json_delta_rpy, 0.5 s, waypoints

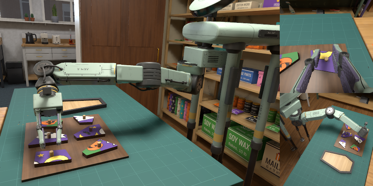R 831 374 72, -13 75 -64, 98 17 0, 30. Base. Camera 710 969 393, -22 -93 -29, -98 22 5

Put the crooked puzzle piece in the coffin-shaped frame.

{"arm": {"position": {"x": 0.7, "y": -1.3, "z": -21.0}, "rotation": {"roll": 0.0, "pitch": -0.1, "yaw": 0.0}}}
